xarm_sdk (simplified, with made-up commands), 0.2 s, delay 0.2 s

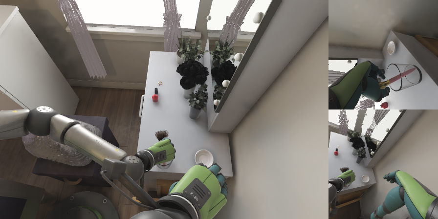R 600 -173 397, 0 0 -100, 98 21 0, 96, tips 15 -12 123, 21 106 124, 4 106 125, -13 107 122, -28 104 102. L 648 11 115, 24 56 -79, -91 40 1, 13, tips 16 -27 124, 16 -67 125, 6 -44 67, -10 -41 59, -22 -40 54. Camera 526 -188 824, 26 42 -87, 86 -51 2
right.set_servo_cartesian([600.3, -173.3, 396.5, -180.0, 0.0, 102.0])
right.set_gripper_position(850)
right.move_thumb(14.9, -12.0, 123.1)
right.move_index(21.1, 105.6, 124.2)
right.move_middle(3.9, 106.3, 125.3)
right.move_ring(-12.6, 106.7, 121.6)
right.move_little(-28.2, 104.3, 102.2)
left.set_servo_cartesian([647.7, 10.6, 114.6, 179.2, 37.4, -114.3])
left.set_gripper_position(119)
left.move_thumb(15.9, -26.8, 123.8)
left.move_index(16.2, -66.7, 124.9)
left.move_middle(6.4, -44.0, 67.1)
left.move_ring(-10.3, -41.1, 59.0)
left.move_little(-21.7, -40.0, 54.0)

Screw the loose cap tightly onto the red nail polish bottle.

right.set_servo_cartesian([600.4, -173.1, 396.5, -180.0, 0.0, 102.0])
left.set_servo_cartesian([643.5, -1.2, 144.1, 179.2, 37.4, -114.3])
left.set_gripper_position(136)
left.move_thumb(15.4, -25.1, 124.8)
left.move_index(15.3, -68.5, 125.9)
left.move_middle(6.4, -44.0, 73.1)
left.move_ring(-10.2, -40.8, 64.5)
left.move_little(-21.9, -39.6, 58.2)
